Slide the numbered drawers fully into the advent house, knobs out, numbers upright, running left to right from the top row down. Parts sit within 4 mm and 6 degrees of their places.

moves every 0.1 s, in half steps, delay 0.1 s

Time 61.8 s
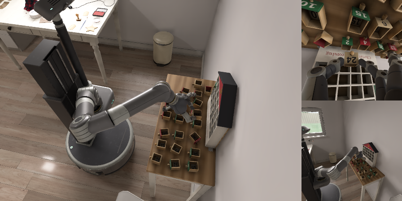C554 R555731395567574504498496600040t500466676i530608670m500530678r470608669e421696353

R505490402499502498500e481520483
R507490408e487518488
R509492425e495514491
R516496450
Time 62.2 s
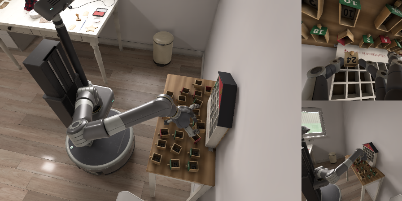C554 R557729374568574504499496600040t500466676i530608670m500530678r470607669e417700349

R522498473
R516500492
hold
R500498500
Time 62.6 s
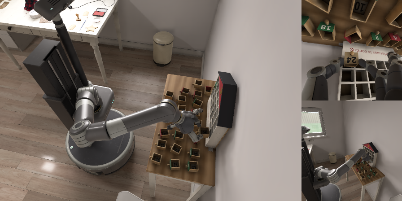C554 R560728369567574504499496600040t500466676i530608670m500530678r470607669e419702349

hold
hold
R504498499t500504499i500501499m500495499r500501500
R508498497499502503500r500502499
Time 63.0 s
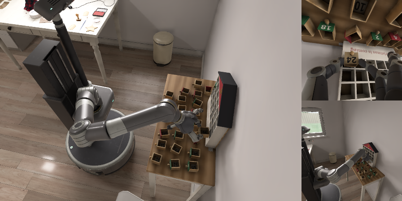C554 R560728368568574503499496600040t500466676i530608670m500530678r470608669e419702349

R513498493i500502498r500503499
R516498492500502500500i500503498m500496499r500503498
R521502494500508500500t500503499i500503498
R525502504500514500500i500503498r500502499
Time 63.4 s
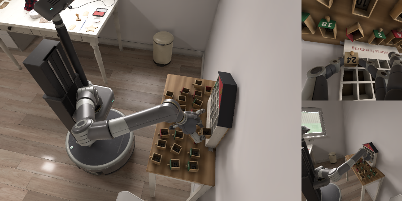C554 R563728367567574502501496600041t500466676i530611668m500530678r470611668e422701351

R525500506499514498500r500502499
R522500501499512498500i500502499
R516498498500508500500
R513500500498504501500
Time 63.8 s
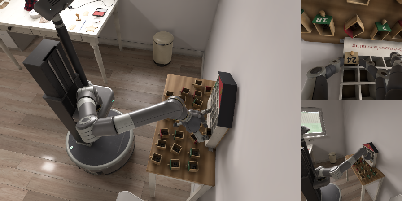C554 R569728367567574496511496599041t500466676i530614666m500531678r470613666e427698354

Rr500501499
hold
hold
hold
